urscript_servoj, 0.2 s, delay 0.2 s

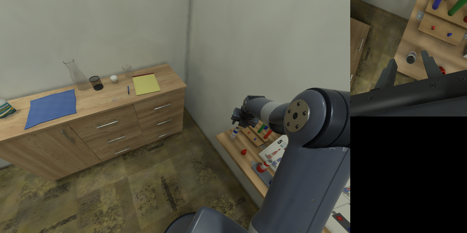R joints -22 42 81 -7 37 -163, 587 193 134, 34 6 -94, 17 -99 0, 50. Torso joints 549. Base. Camera 5 200 732, 54 38 -75, 58 -81 0
servoj([-0.3774, 0.7333, 1.4209, -0.1143, 0.6479, -2.8535])
rq_move(140)
set_torso([0.549])
set_base([0.000, 0.000, 0.0000])

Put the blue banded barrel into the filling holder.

servoj([-0.3769, 0.7463, 1.4278, -0.1158, 0.6267, -2.8509])
